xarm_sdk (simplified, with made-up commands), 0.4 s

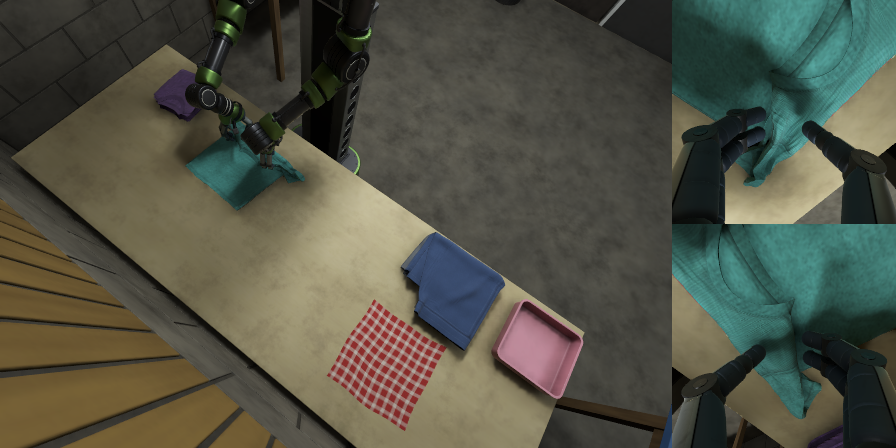R 352 -87 46, 0 0 -100, 86 -52 0, 37, tips 0 -28 146, 12 27 146, -12 27 147. L 354 75 46, -1 0 -100, -88 -48 0, 37, tips 0 28 145, 12 -27 147, -12 -27 147. Base. Camera 780 592 1113, -33 -15 -93, -60 79 8
right.set_servo_cartesian([351.6, -87.1, 46.1, -179.9, 0.2, 58.9])
right.set_gripper_position(252)
right.move_thumb(0.0, -27.8, 145.6)
right.move_index(11.5, 26.5, 146.3)
right.move_middle(-11.5, 27.0, 146.7)
left.set_servo_cartesian([354.4, 74.8, 46.3, 179.7, 0.2, -61.2])
left.set_gripper_position(251)
left.move_thumb(0.0, 27.7, 145.4)
left.move_index(11.5, -26.7, 146.7)
left.move_middle(-11.5, -26.6, 146.6)
base.move(0.0, 0.0, 0.0)

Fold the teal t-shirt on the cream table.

right.set_servo_cartesian([350.6, -87.4, 32.3, -179.9, 0.2, 58.9])
right.set_gripper_position(255)
right.move_thumb(0.0, -27.9, 145.4)
right.move_index(11.5, 26.9, 146.4)
right.move_middle(-11.5, 27.1, 146.6)
left.set_servo_cartesian([353.4, 74.2, 32.5, 179.7, 0.2, -61.2])
left.set_gripper_position(255)
left.move_thumb(0.0, 27.8, 145.3)
left.move_index(11.5, -26.5, 146.4)
base.move(0.0, -0.1, 0.0)
